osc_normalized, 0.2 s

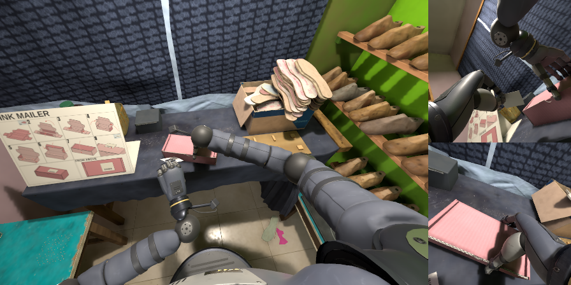R 589 -19 808, 7 20 -98, 94 -34 0, 96, tips 13 -14 122, 21 106 124, 5 105 125, -12 105 121, -28 107 100. L 461 85 886, 88 30 -38, -40 3 -92, 0, tips 16 -42 124, 17 -53 126, 6 -44 66, -10 -41 59, -22 -41 53. Base. Head -10 50. Camera 125 -14 1377, 63 -11 -77, -17 -98 0

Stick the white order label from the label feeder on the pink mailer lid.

[0.032, 0.045, -0.001, 0.002, 0.005, -0.142, -0.87, 0.000, 0.000, 0.000, 0.000, 0.000, 0.000, 0.000, 0.000, 0.000, 0.000, 0.000, 0.000, 0.000, 0.000, 0.000, 0.000, 0.000, 0.000, 0.000, 0.000, 0.000, 1.00, 0.000, 0.000, 0.000, 0.000, 0.000, 0.000, 0.000, 0.000, 0.000, 0.000, 0.000, 0.000, 0.000, 0.000, 0.000, 0.000, 0.000, 0.000, 0.000, 0.000]
